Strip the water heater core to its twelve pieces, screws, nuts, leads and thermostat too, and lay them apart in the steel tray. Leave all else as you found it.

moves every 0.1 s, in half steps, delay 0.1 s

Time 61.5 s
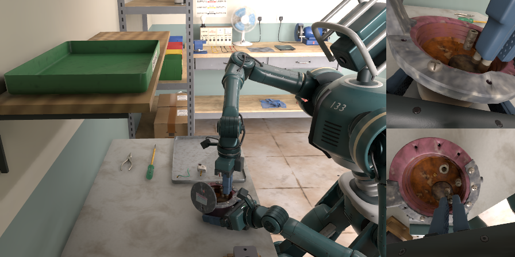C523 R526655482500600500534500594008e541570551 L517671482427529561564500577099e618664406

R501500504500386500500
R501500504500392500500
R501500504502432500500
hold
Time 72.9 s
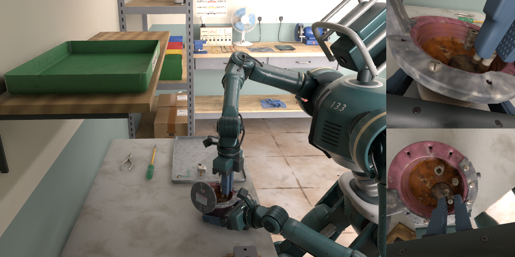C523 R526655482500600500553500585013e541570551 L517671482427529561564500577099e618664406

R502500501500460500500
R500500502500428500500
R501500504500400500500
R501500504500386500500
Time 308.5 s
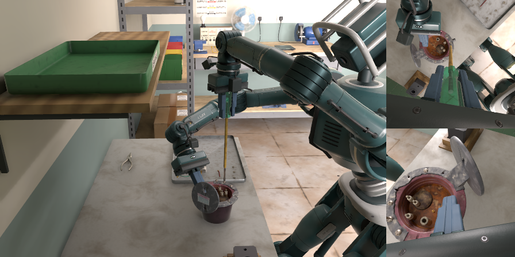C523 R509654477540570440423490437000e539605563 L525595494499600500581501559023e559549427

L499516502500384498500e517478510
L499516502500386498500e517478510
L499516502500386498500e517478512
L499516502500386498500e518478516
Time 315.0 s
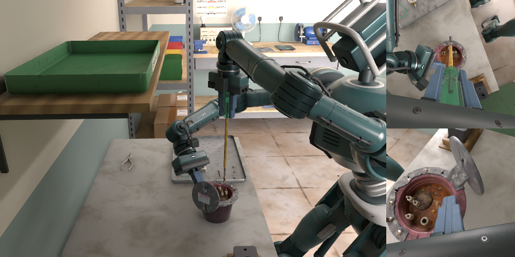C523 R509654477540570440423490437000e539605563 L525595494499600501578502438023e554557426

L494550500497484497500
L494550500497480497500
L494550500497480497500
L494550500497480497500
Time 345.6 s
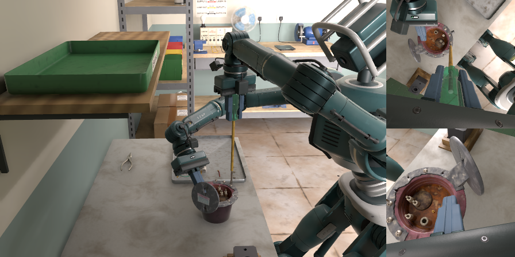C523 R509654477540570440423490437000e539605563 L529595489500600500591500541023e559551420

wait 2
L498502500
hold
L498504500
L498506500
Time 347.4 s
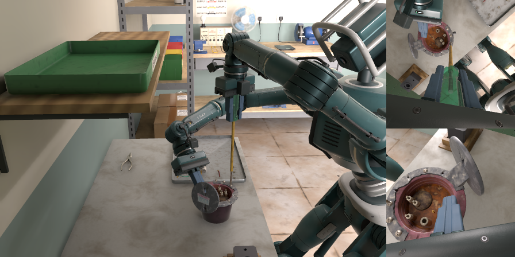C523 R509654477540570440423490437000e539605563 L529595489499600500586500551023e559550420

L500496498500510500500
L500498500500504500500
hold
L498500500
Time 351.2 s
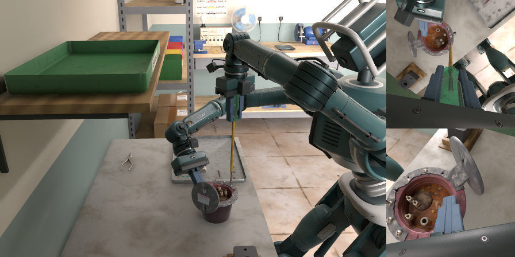C523 R509654477540570440423490437000e539605563 L530595489499600501578500562023e559550420

L498512500500482498500e504494501
hold
hold
L498504499500516498500
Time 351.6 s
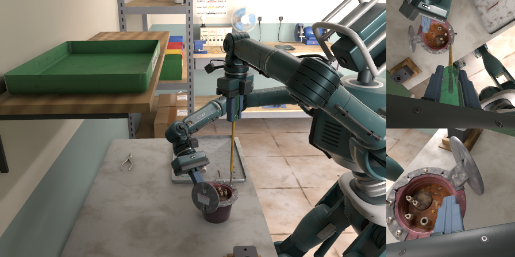C523 R509654477540570440423490437000e539605563 L530595489499600501571500570023e560549421

L499498496500530498500
L499496496500538500500
L498496499500538500500
L498498500500524500500
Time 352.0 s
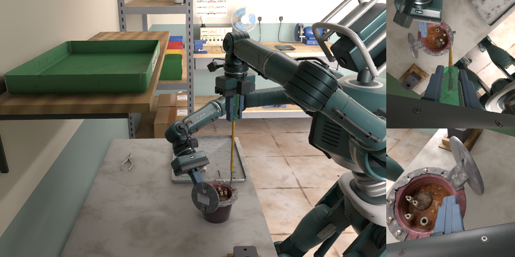C523 R509654477540570440423490437000e539605563 L530595489499600500587500549023e559550420

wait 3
L498502500
hold
L500504500
L500506500
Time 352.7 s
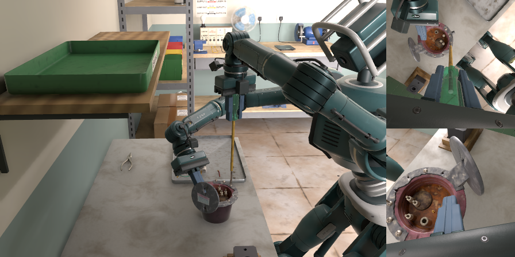C523 R509654477540570440423490437000e539605563 L530595489499600500589500546023e559551420

L498510500
L498512500500498500500
L498512500500488500500
L498512500500476498500
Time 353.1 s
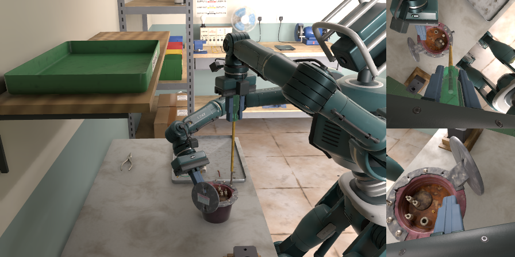C523 R509654477540570440423490437000e539605563 L530595489499600500588501547023e559551420

L496512501500470498500
L498512500500472498500
L498512499500482500500
hold
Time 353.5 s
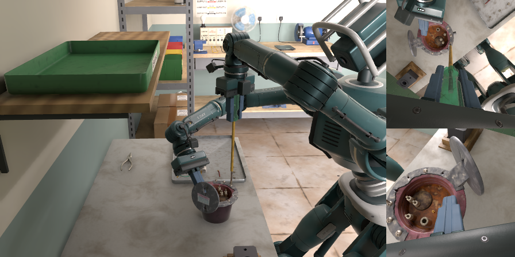C523 R509654477540570440423490437000e539605563 L530595489499600500578500563023e559550420

hold
hold
L496504501500514498500
L496498499500532500500
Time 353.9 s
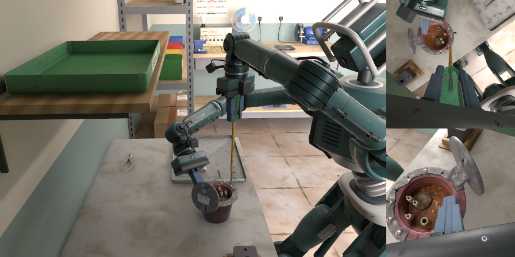C523 R509654477540570440423490437000e539605563 L530595489499600501577500564023e560550420

L498496499500546500500e498504500
L500496498500552500500
L498498500500534500500
hold
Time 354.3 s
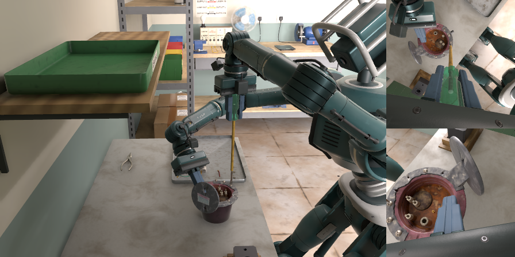C523 R509654477540570440423490437000e539606563 L530595489499600500594500535023e559551420

hold
L500500500500500500500
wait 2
L498502500
L498504500
L498506500
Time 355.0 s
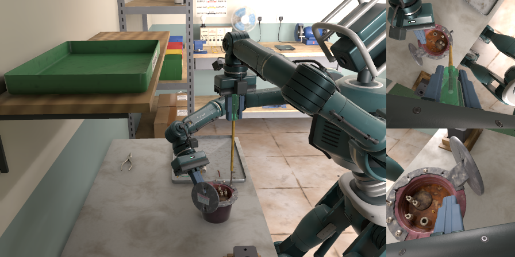C523 R508654477540570440423490437000e539606563 L530595489499600500594500534023e558552420

L500508500
L500512500500498500500
L498512500500488500500
L498512500500476498500
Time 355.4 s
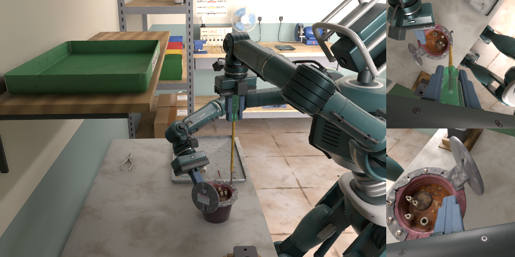C523 R509654477540570440423490437000e539606563 L530595489499600500594501534023e558552420

L498512500500470498500
L498512500500472498500
L498512499500482498500
hold
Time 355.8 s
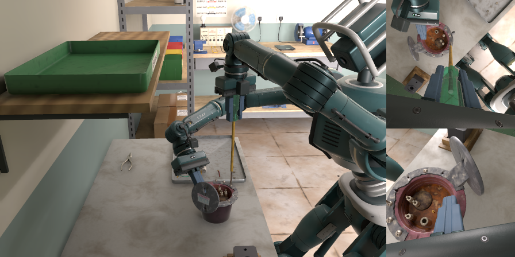C523 R509654477540570440423490437000e539606563 L530595489499600500586501552023e559551420

hold
hold
L498504499500516500500
L498498499500524500500
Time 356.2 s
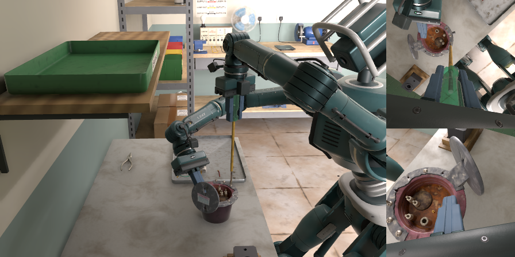C523 R509654477540570440423490437000e539606563 L530595489499600501584500554023e559550420

L498496499500498498500
L498496500500470498500
L498498500500476500500
L498500500500492500500
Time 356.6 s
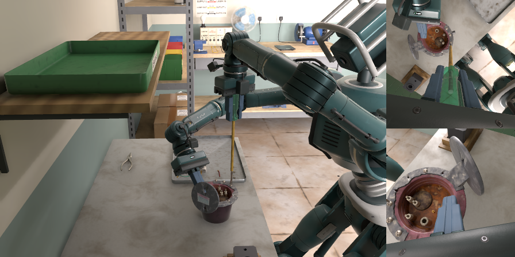C523 R508654477540570440423490437000e539606563 L529595489500600500582500557023e559550421

hold
L500500500
hold
hold
hold
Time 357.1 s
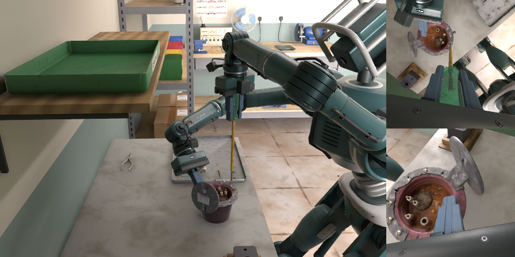C523 R508654477540570440423490437000e539606563 L530595489500600500581500558023e559550421

L498502500
L498504500
L498506499
L498510499
L498512500500498500500
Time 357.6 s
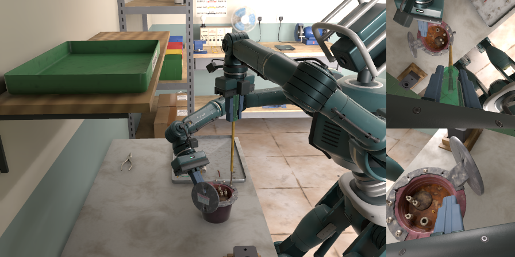C523 R509654477540570440423490437000e539606563 L529595489500600501581500558023e559550420

L498512500500486500500
L498512500500476500500
L498512500500472500500
L498512500500472500500e505490503
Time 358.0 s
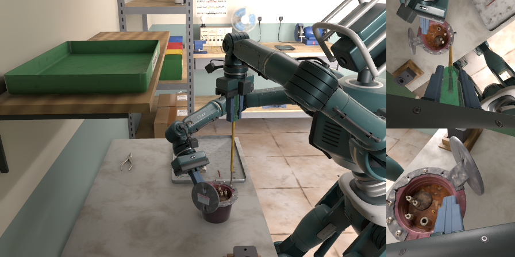C523 R509654477540570440423490437000e539606563 L530595489499600501574500567023e559550420

L496512501500482500500
hold
hold
L498504500500514500500
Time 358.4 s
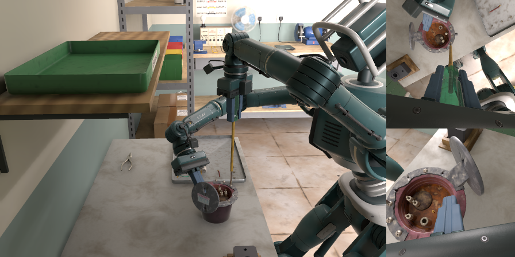C523 R509654477540570440423490437000e539605563 L530595489499600501566500575023e560548421

L498498500500532500500
L498496499500546500500
L498496499500550500500
L498498500500534500500
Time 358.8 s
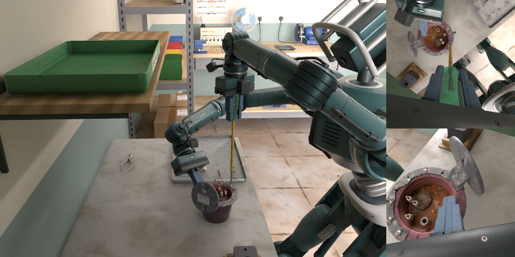C523 R508654477540570440423490437000e539605563 L529595489500600501583500555023e559550420

hold
hold
hold
L500502498
L500504498
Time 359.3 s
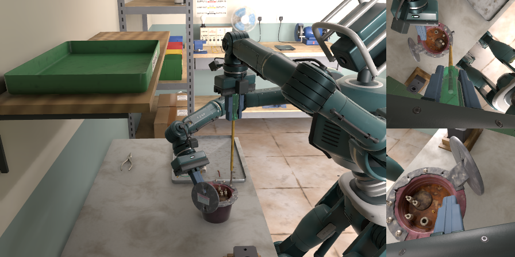C523 R508654477540570440423490437000e539605563 L530595489500600500589500546023e559551420

L498504500
L498506500
L498508500
L498512499500498500500
L498512500500488500500
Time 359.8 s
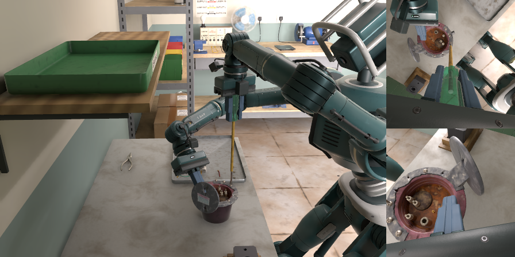C523 R509654477540570440423490437000e539605563 L530595489500600501589500547023e558551420

L498512500500476500500
L498512500500470500500
L498512500500472498500
L498512500500482498500
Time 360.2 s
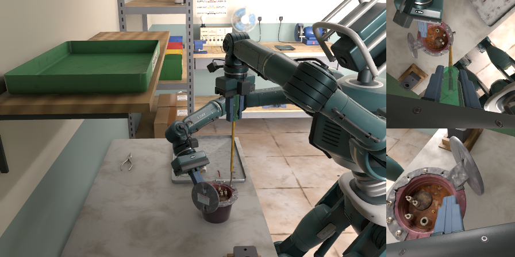C523 R509654477540570440423490437000e539605563 L530595489499600501579500561023e559550420

hold
hold
L498504499500516500500
L498498499500526500500
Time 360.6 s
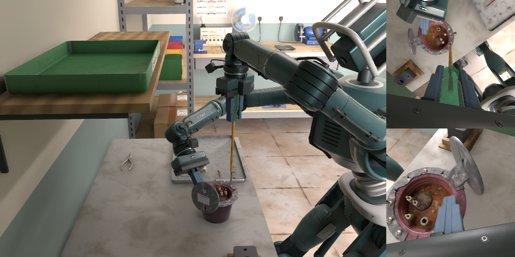C523 R509654477540570440423490437000e539605563 L530595489499600501576500565023e559550420

L498496499500504498500e505494503
L500496500500480498500
L500498500500482500500
hold
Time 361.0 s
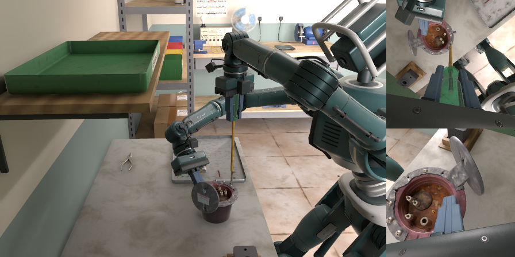C523 R508654477540570440423490437000e539606563 L530595489500600500578500563023e560549421

L498500500
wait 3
L498502500
L498504500
L498506500
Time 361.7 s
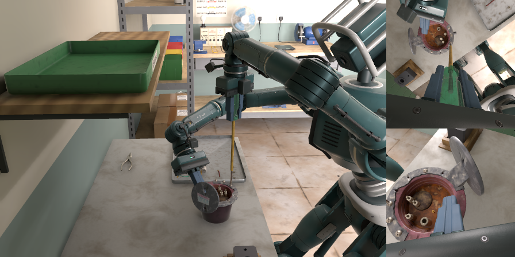C523 R508654477540570440423490437000e539606563 L530595489500600501576500565023e560549421

L498510499
L498512499500498500500
L498512499500488500500
L498512500498476500500
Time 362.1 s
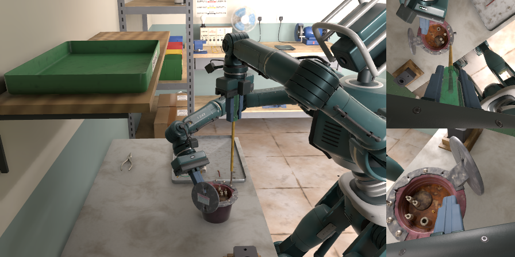C523 R509654477540570440423490437000e539605563 L530595489500600501576500566023e560549420

L498512500498470500500
L498512499500472500500
L498512499500482500500
hold
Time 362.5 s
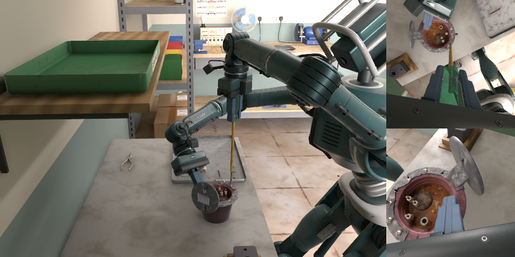C523 R509654477540570440423490437000e539606563 L530595489499600501560500580023e561548421

hold
hold
L496504499500514498500
L496498499500532498500
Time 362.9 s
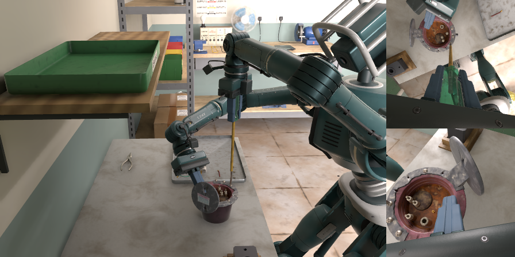C523 R509654477540570440423490437000e539606563 L530595489499600501561500580023e561548421

L498496499500552500500
L500494498500564502500
L498498499500570502500
L498502499500566500500e491510498
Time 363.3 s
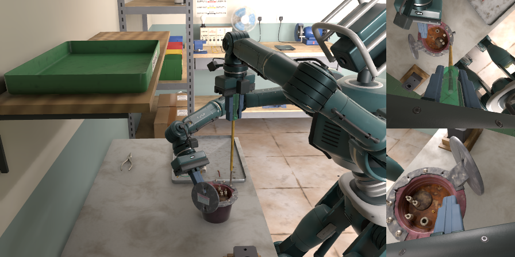C523 R508654477540570440423490437000e539606563 L529595489499600501588500548023e559551420

L498502499500540500500
hold
hold
hold
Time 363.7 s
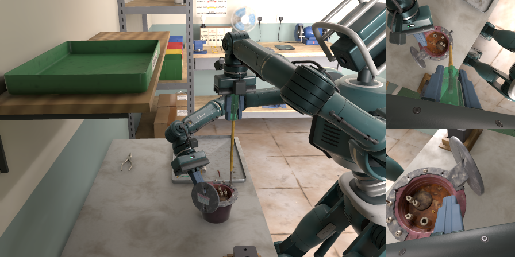C523 R508654477540570440423490437000e539605563 L529595489499600501597501525023e558552420

L500502500
hold
L500504500
L500506500
L498508500
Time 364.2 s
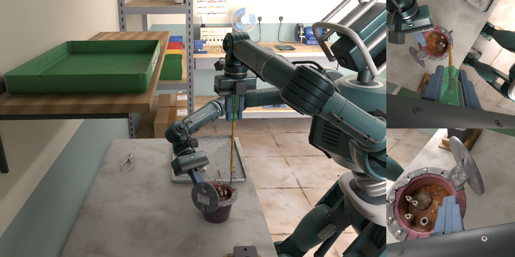C523 R509654477540570440423490437000e539605563 L530595489499600501597501526023e558552420

L498512500
L498512500500488498500
L498512500500476498500
L498512500500470498500
L498512500500472498500
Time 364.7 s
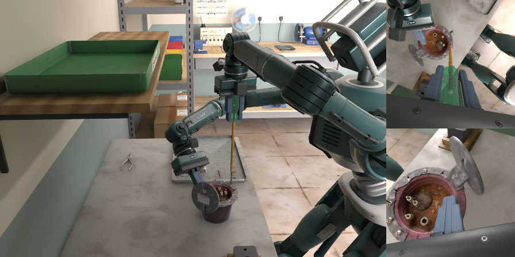C523 R509654477540570440423490437000e539605563 L530595489499600501593501537023e558551420

L498512500500482498500
hold
hold
L498506500
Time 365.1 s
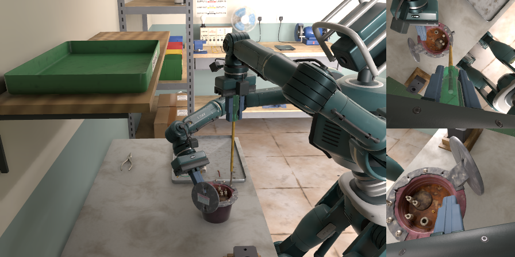C523 R509654477540570440423490437000e539605563 L530595489499600501589501546023e559551420

L498500500500502498500
L498492499500516500500
L498486499500528500500
L498482499500520500500
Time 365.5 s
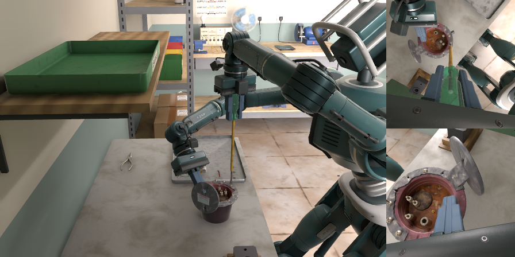C523 R508654477540570440423490437000e539605563 L529594489499600500593500536023e558551420

L498482500
hold
L500498500
hold
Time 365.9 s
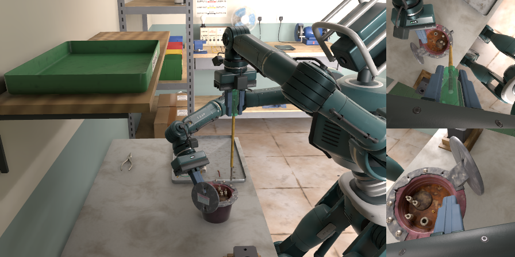C523 R508654477540570440423490437000e539605563 L530592489499600500594500533023e559551421

hold
L498510500500546500500
L496520501500590500500
L496516499500604500500e485528498
L498506499500606500500e489520499
